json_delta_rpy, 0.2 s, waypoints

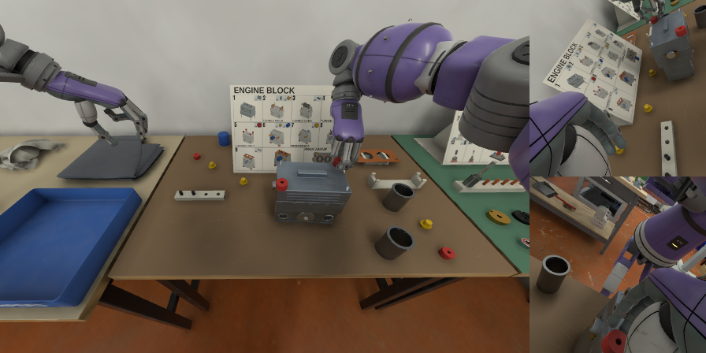R 534 -197 977, -3 -1 -100, -99 12 3, 30, tips 15 24 124, 24 69 125, 6 70 126, -10 40 66. L 537 322 1042, -1 0 -100, -50 86 0, 38, tips 15 -21 124, 23 -73 126, 7 -74 125, -10 -40 66. Base. Head 0 45. Camera 182 0 1266, 71 0 -71, 0 -100 0

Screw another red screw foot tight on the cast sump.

{"right": {"position": {"x": 0.0, "y": 0.9, "z": 1.0}, "rotation": {"roll": -0.5, "pitch": -0.3, "yaw": -2.5}, "grip": 0.23, "thumb": {"thumb_x": 0.0, "thumb_y": 6.5, "thumb_z": 0.0}, "index": {"index_x": 0.0, "index_y": -4.0, "index_z": 0.0}, "middle": {"middle_x": 0.0, "middle_y": -5.0, "middle_z": 0.0}, "ring": {"ring_x": 0.0, "ring_y": 0.0, "ring_z": 0.1}}, "left": {"position": {"x": -0.1, "y": 0.4, "z": 0.2}, "index": {"index_x": 0.0, "index_y": 0.1, "index_z": 0.0}, "middle": {"middle_x": 0.0, "middle_y": -0.1, "middle_z": 0.0}, "ring": {"ring_x": 0.0, "ring_y": -0.1, "ring_z": -0.5}}, "base": {"forward": 0.0, "left": 0.1, "turn_left": 0.0}, "head": {"pan": 0.0, "tilt": -0.1}}
